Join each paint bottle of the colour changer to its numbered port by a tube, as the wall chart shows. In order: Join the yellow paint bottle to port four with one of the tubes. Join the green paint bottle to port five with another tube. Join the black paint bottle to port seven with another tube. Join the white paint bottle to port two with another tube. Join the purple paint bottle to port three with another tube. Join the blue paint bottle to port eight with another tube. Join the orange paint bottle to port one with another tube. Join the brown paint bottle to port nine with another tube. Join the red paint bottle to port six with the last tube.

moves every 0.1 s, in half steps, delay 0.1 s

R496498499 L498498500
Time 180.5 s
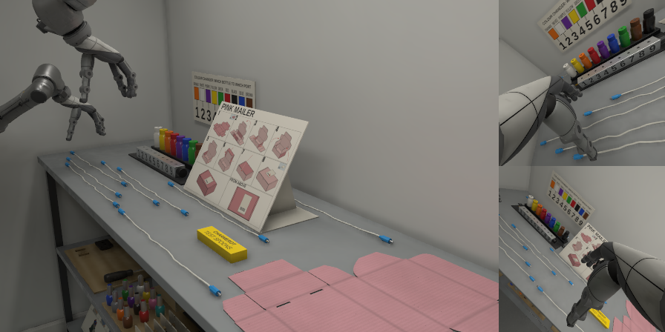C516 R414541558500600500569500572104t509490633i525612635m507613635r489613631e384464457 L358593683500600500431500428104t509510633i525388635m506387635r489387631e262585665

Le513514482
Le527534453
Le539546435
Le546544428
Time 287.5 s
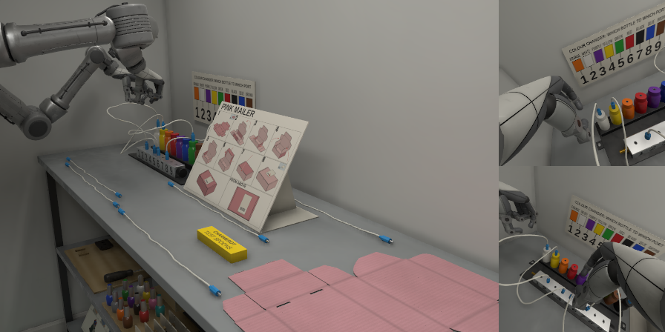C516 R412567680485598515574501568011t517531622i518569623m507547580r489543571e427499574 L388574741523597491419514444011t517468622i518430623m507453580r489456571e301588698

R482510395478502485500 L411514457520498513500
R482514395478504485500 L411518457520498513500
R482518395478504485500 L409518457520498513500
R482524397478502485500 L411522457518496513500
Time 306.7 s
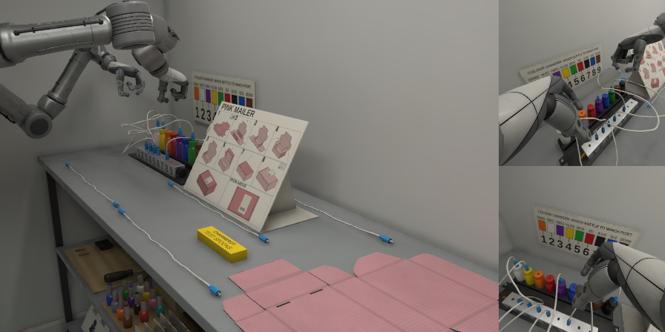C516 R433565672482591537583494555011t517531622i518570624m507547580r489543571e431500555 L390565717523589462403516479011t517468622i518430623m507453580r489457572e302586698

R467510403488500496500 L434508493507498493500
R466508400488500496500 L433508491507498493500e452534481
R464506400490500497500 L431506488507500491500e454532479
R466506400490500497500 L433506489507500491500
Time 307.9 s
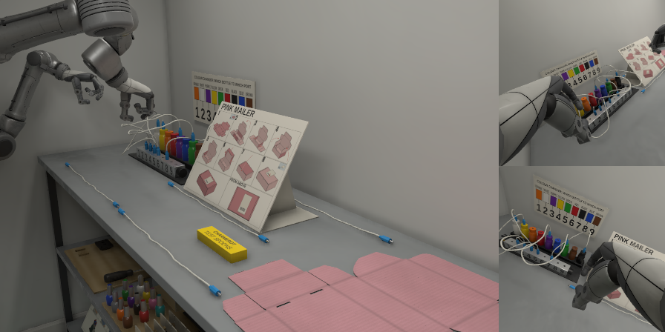C516 R417569623489597523583497555011t517531622i518570624m507547580r489543571e428492520 L358569713537589475408533480011t517468622i518430623m507453580r489457572e275601687

hold
hold
R495496495 L494496497
L494498497
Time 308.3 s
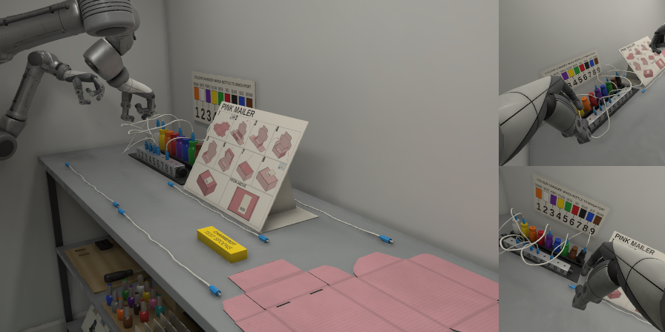C516 R417569623488597522583497555011t517531622i518570624m507547580r489543571e428492520 L358569713537589474408532480011t517468622i518430623m507453580r489457572e275601687

R498498498
hold
hold
hold
B499496500
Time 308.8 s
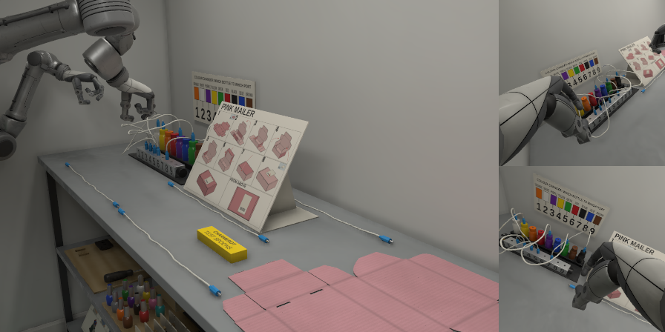C516 R417569623488597522583498555011t517531622i518570624m507547580r489543571e428492520 L357569713537589474408532480011t517468622i518430623m507453580r489457572e275601687

B495484500
B491469500
B487458500
B486454500
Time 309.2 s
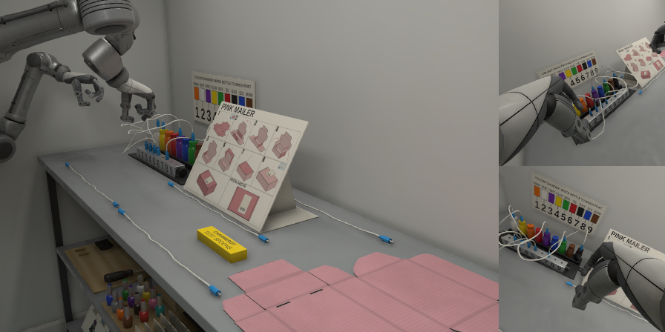C516 R420569613488597522583498555011t517531622i518570624m507547580r489543571e431491508 L360570703537589474408532479011t517468622i518430623m507453580r489457572e278601676

B488460500
L497500506 B492473500
B497489499
hold
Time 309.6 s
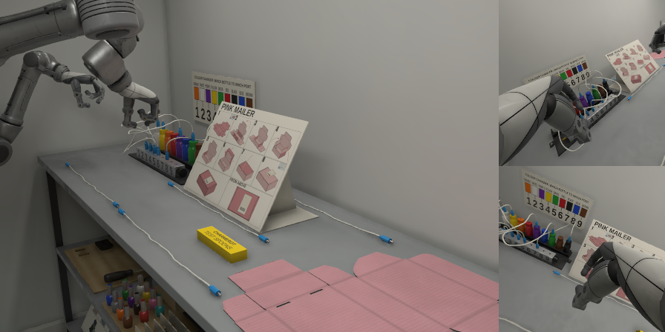C516 R425569598488597523583497555011t517531622i518570624m507547580r489543571e435492497 L365569688537590475408532480011t517468622i518430623m507453580r489457572e282601664

hold
hold
hold
hold
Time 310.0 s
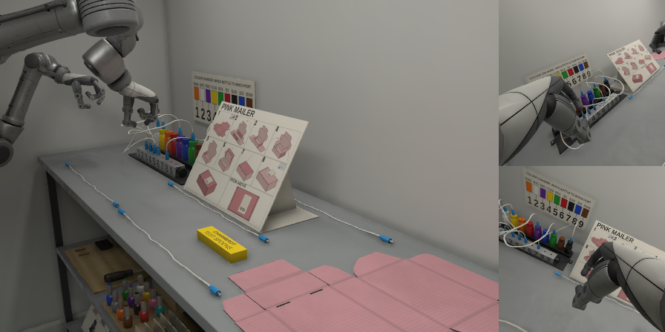C516 R424569600488597522583498555011t517531622i518570624m507547580r489543571e435492497 L365569690537589474408532480011t517468622i518430623m507453580r489457572e282601664

hold
hold
hold
hold
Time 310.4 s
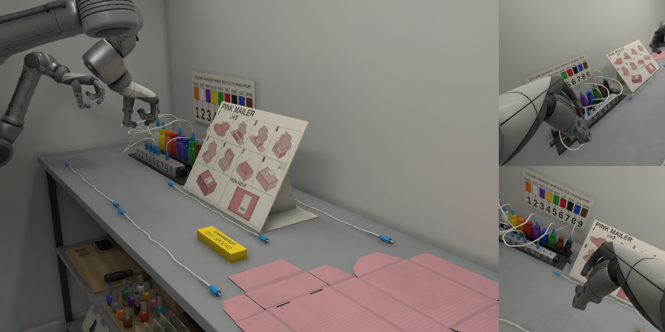C516 R424569600488597522583498555011t517531622i518570624m507547580r489543571e435492497 L365569690537589474408532480011t517468622i518430623m507453580r489457572e282601664

R492510497491500495500 L490510497511494508500
R487522494482500487500 L484522496522488517500
R480532495476500485500 L476530499525484522500
R478536495474500484500 L471534502525484522500
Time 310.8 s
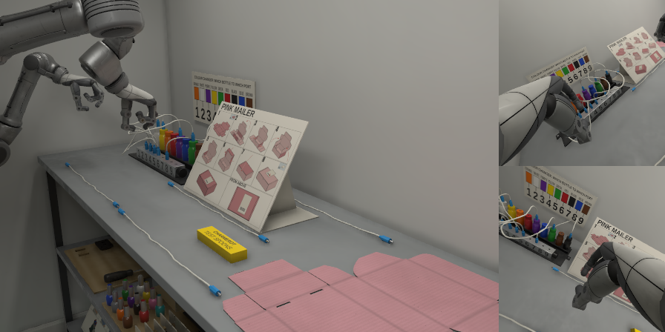C516 R423574599495599511583498555011t517531622i518570624m507547580r489543571e436492505 L362574691529595488406526476011t517468622i518430623m507453580r489457572e279601664

R477540495474500482500 L469540502526484520500
R475542492474500482500 L467542501526486520500
R473544490476500485500 L465542501525486522500
R473546488476500485500 L465544501525484522500
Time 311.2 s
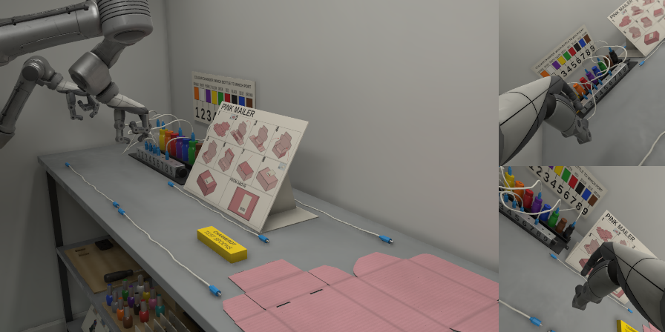C516 R418583597506600494583498556011t517531622i518570624m507547580r489543571e438495521 L355583692515599508406517470011t517468622i518430623m507453580r489457572e271603661

R473548488474502484500 L465546501525484522500e469510475
R471550490474502482500 L464548501525486522500e467510473
R471550490474500482500 L464550501525486522500
R473550488476500485500 L464550501526484520500
